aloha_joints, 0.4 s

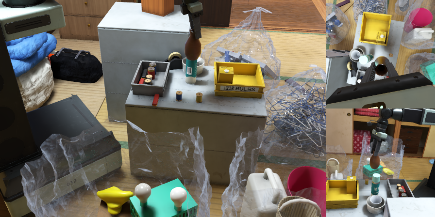R joints 37 101 3 -79 -16, 595 -391 756, 19 -7 -98, -36 -93 0, 34. Torso joints 507. Camera -307 -1369 1343, 48 65 -59, 80 -60 0
[0.643, 0.101, 0.057, -1.377, -0.280, 0.31, 0.507]

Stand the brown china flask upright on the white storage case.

[0.644, 0.101, 0.058, -1.376, -0.281, 0.30, 0.477]
